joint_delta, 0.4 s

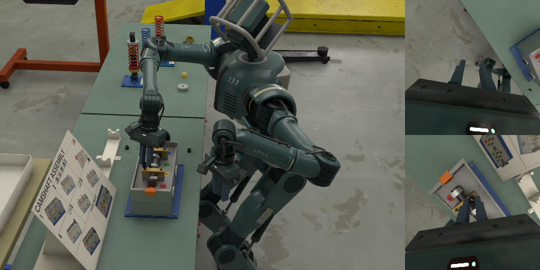R joints 107 -6 -105 76 -77 69 -144, 456 139 168, 15 15 -98, 69 -72 0, 14. L joints 103 97 -80 118 100 -111 39, 298 451 242, 0 0 -100, 30 -96 0, 33. Torso joints 326. Base. Camera 727 1570 1229, -26 -79 -55, -95 30 2

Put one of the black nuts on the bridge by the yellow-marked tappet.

R493498497495500499497486 B500500500
